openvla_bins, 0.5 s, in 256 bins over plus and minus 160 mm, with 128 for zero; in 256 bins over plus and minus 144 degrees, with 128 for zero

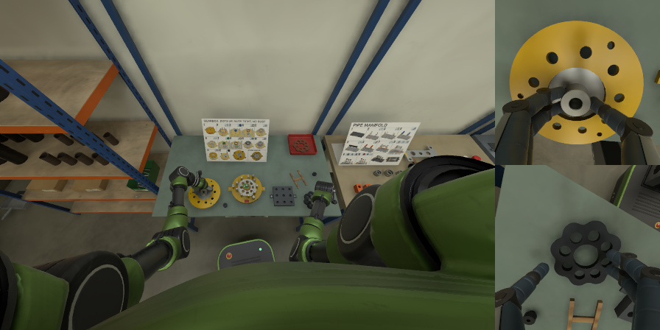R 423 196 999, -1 50 86, -85 45 -28, 80, tips 0 -49 145, 12 48 147, -12 48 147. L -263 163 1003, 0 50 87, 100 -1 1, 30, tips 0 23 144, 12 -25 146, -12 -24 146. Base. Head -11 60. Camera 1828, 0 -50 -87

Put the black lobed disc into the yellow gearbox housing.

128 140 149 128 128 128 162 128 128 128 128 128 128 128 128 128 128 128 128 128 128 128 30 128 128 128 128 128 128 128 128 128 128 128 128 128 128
